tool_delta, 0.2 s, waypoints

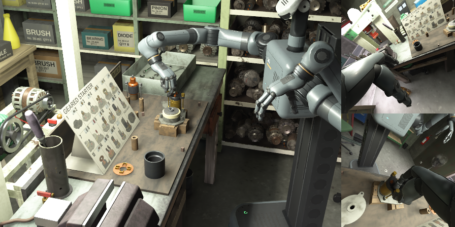R -15 883 1765, 3 100 -3, 71 -4 -71, 10, tips 17 34 124, 25 60 125, 6 60 125, -13 40 66. L 330 672 1192, 0 100 -1, 100 0 8, 96, tips 17 13 122, 29 -106 123, 6 -107 125, -18 -107 121. Base. Camera 1848, 0 49 87, 100 1 0

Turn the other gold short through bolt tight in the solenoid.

R500500499500499529495t500505500i500499500m500499500r500500500 L501500500
